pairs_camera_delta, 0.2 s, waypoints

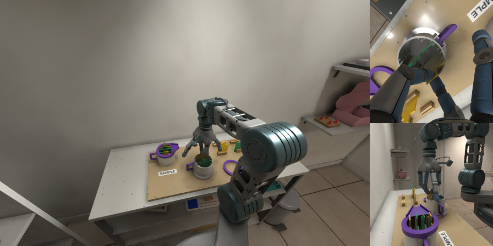R 92 150 693, 0 81 58, -21 -57 80, 0, tips 0 -8 156, 98 0 156, 0 8 157, -98 0 155. Camera 1522, 0 -81 -58

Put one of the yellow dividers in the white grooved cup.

position x=+0 y=+11 z=+8 rotation rx=+0.1 ry=+0.0 rz=+0.1 thumb thumb_x=+0 thumb_y=+13 thumb_z=-8 index index_x=+0 index_y=+0 index_z=+0 middle middle_x=+0 middle_y=-20 middle_z=-14 ring ring_x=-1 ring_y=+0 ring_z=+0
